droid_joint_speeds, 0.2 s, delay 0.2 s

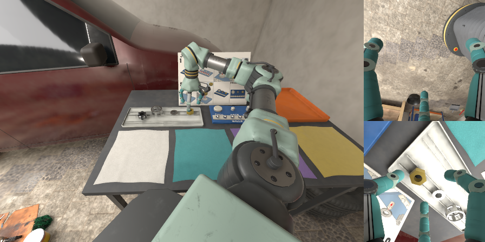R joints 96 82 -88 93 -131 122 92, 398 -550 85, 0 0 -100, 54 84 0, 78, tips 0 -47 147, 40 23 147, -41 23 146. L joints -13 113 25 123 -98 104 -83, 337 391 170, 0 0 -100, 0 -100 0, 142, tips 0 82 147, 71 -41 147, -71 -41 147. Torso joints 245. Base. Head -52 42. Camera 75 -67 488, 46 -58 -67, -79 -62 0

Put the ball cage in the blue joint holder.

[-0.05, -0.52, 0.01, -0.42, 0.02, -0.03, -0.05, 0.45, 0.000, 0.000, 0.000, 0.000, 0.000, 0.000, 0.000, 0.000, 0.000, 0.00, 0.00, 0.00, 0.00, 0.00, 0.00, 0.00, 0.00, 0.000, 0.000, 0.000, 0.000, 0.000, 0.000, 0.000, 0.000, 0.000, 0.000, 0.000, 0.000, 0.00, 0.00, 0.00]
